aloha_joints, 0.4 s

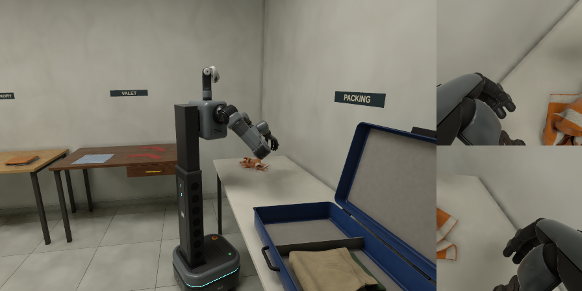R joints 22 41 -44 123 16 -80 56, 524 -102 220, 0 3 -100, 100 9 0, 43, tips 16 17 124, 26 76 125, 6 77 125, -15 77 121. L joints 36 56 -39 100 61 -59 8, 630 217 226, -3 3 -100, -83 55 4, 42, tips 17 -17 123, 26 -76 124, 6 -76 125, -15 -76 121. Torso joints 787. Base. Camera -735 -1499 723, 48 84 -25, 86 -50 -2
[0.628, 0.977, -0.685, 1.749, 1.056, -1.030, 0.133, 0.44, 0.017, -0.017, 0.123, 0.026, -0.076, 0.124, 0.006, -0.076, 0.125, -0.015, -0.076, 0.121, 0.383, 0.720, -0.768, 2.149, 0.286, -1.404, 0.982, 0.45, 0.016, 0.017, 0.124, 0.026, 0.076, 0.125, 0.006, 0.077, 0.125, -0.015, 0.077, 0.121, 0.787, 0.000, 0.000, 0.000]

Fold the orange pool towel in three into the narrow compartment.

[0.756, 0.840, -0.745, 1.563, 1.233, -1.030, -0.222, 0.44, 0.017, -0.017, 0.123, 0.026, -0.077, 0.124, 0.006, -0.076, 0.125, -0.015, -0.077, 0.121, 0.400, 0.660, -0.801, 2.122, 0.211, -1.475, 1.072, 0.45, 0.017, 0.017, 0.124, 0.026, 0.077, 0.125, 0.006, 0.077, 0.125, -0.015, 0.077, 0.121, 0.787, 0.000, 0.000, 0.000]
